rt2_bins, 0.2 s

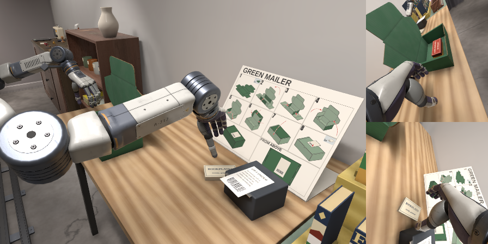R 667 -470 920, 23 -19 -95, 67 74 1, 87, tips 15 -4 124, 22 98 126, 4 98 125, -13 98 122, -28 98 106. L 519 147 889, 2 -7 -100, -36 93 -7, 70, tips 15 -4 125, 21 -89 126, 4 -90 125, -13 -90 122, -27 -89 109. Base. Camera 209 -900 1293, 56 70 -44, 78 -63 0

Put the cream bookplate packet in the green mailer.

0 139 120 126 125 126 136 24 128 128 128 128 128 128 128 128 128 128 128 128 128 128 128 128 128 128 128 128 128 70 128 128 128 128 128 128 128 128 128 128 128 128 128 128 128 128 128 128
